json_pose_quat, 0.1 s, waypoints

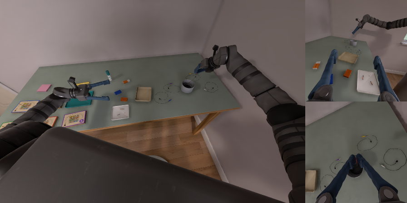R 767 -113 160, 50 30 -81, 32 -94 -15, 4. L 417 414 159, 49 -87 -7, -87 -49 -2, 124. Camera 89 21 636, 55 17 -82, 29 -96 0
{"right": {"position": [0.767, -0.113, 0.160], "rotation": [0.117, -0.943, -0.132, -0.284], "gripper": 0.004}, "left": {"position": [0.417, 0.414, 0.159], "rotation": [0.339, 0.627, -0.376, 0.591], "gripper": 0.124}}

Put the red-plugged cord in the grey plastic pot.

{"right": {"position": [0.784, -0.066, 0.130], "rotation": [0.120, -0.936, -0.130, -0.304], "gripper": 0.000}, "left": {"position": [0.417, 0.414, 0.160]}}
